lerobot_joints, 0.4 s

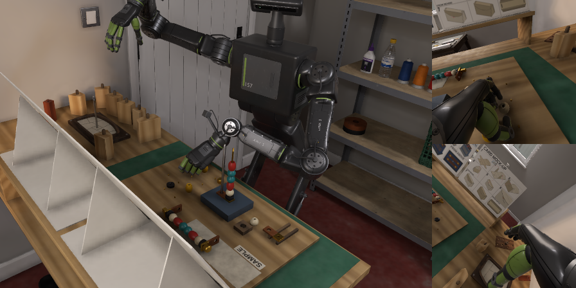R joints 122 71 -75 103 -89 101 -148, 418 -366 401, 0 0 -100, 100 0 0, 96, tips 15 -12 123, 21 106 124, 4 106 125, -13 107 122, -28 104 102. L joints 45 22 -68 113 21 -73 82, 431 -63 19, -3 -43 -90, -100 9 -1, 23, tips 16 -20 106, 16 -73 108, 7 -44 74, -10 -40 66, -22 -39 59. Torso joints 425. Base. Camera 1345 712 817, -70 -51 -50, -61 79 5
{"right_j1.pos": 122.1, "right_j2.pos": 70.8, "right_j3.pos": -74.5, "right_j4.pos": 102.7, "right_j5.pos": -89.2, "right_j6.pos": 101.0, "right_j7.pos": -148.3, "right_grip.pos": 100, "right_thumb_x.pos": 15.0, "right_thumb_y.pos": -12.0, "right_thumb_z.pos": 123.1, "right_index_x.pos": 21.1, "right_index_y.pos": 105.6, "right_index_z.pos": 124.2, "right_middle_x.pos": 3.9, "right_middle_y.pos": 106.3, "right_middle_z.pos": 125.3, "right_ring_x.pos": -12.5, "right_ring_y.pos": 106.7, "right_ring_z.pos": 121.6, "right_little_x.pos": -28.1, "right_little_y.pos": 104.4, "right_little_z.pos": 102.2, "left_j1.pos": 44.6, "left_j2.pos": 21.9, "left_j3.pos": -68.5, "left_j4.pos": 113.5, "left_j5.pos": 21.3, "left_j6.pos": -73.0, "left_j7.pos": 81.7, "left_grip.pos": 24, "left_thumb_x.pos": 16.3, "left_thumb_y.pos": -20.1, "left_thumb_z.pos": 106.1, "left_index_x.pos": 16.4, "left_index_y.pos": -73.4, "left_index_z.pos": 107.6, "left_middle_x.pos": 6.6, "left_middle_y.pos": -43.9, "left_middle_z.pos": 74.2, "left_ring_x.pos": -9.7, "left_ring_y.pos": -40.1, "left_ring_z.pos": 66.0, "left_little_x.pos": -21.6, "left_little_y.pos": -38.7, "left_little_z.pos": 59.2, "t1.pos": 425.3, "forward.pos": 0.0, "left.pos": 0.0, "turn_left.pos": 0.0}

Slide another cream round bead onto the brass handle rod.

{"right_j1.pos": 122.1, "right_j2.pos": 70.8, "right_j3.pos": -74.5, "right_j4.pos": 102.7, "right_j5.pos": -89.2, "right_j6.pos": 101.0, "right_j7.pos": -148.3, "right_grip.pos": 100, "right_thumb_x.pos": 14.9, "right_thumb_y.pos": -12.0, "right_thumb_z.pos": 123.1, "right_index_x.pos": 21.1, "right_index_y.pos": 105.6, "right_index_z.pos": 124.2, "right_middle_x.pos": 3.9, "right_middle_y.pos": 106.3, "right_middle_z.pos": 125.3, "right_ring_x.pos": -12.6, "right_ring_y.pos": 106.7, "right_ring_z.pos": 121.6, "right_little_x.pos": -28.2, "right_little_y.pos": 104.3, "right_little_z.pos": 102.2, "left_j1.pos": 44.0, "left_j2.pos": 21.9, "left_j3.pos": -68.8, "left_j4.pos": 112.9, "left_j5.pos": 20.4, "left_j6.pos": -72.1, "left_j7.pos": 81.7, "left_grip.pos": 22, "left_thumb_x.pos": 16.8, "left_thumb_y.pos": -22.7, "left_thumb_z.pos": 106.1, "left_index_x.pos": 16.9, "left_index_y.pos": -70.9, "left_index_z.pos": 107.6, "left_middle_x.pos": 6.6, "left_middle_y.pos": -43.9, "left_middle_z.pos": 74.3, "left_ring_x.pos": -9.7, "left_ring_y.pos": -40.2, "left_ring_z.pos": 65.3, "left_little_x.pos": -21.3, "left_little_y.pos": -38.8, "left_little_z.pos": 58.7, "t1.pos": 425.3, "forward.pos": 0.2, "left.pos": 0.1, "turn_left.pos": 0.0}
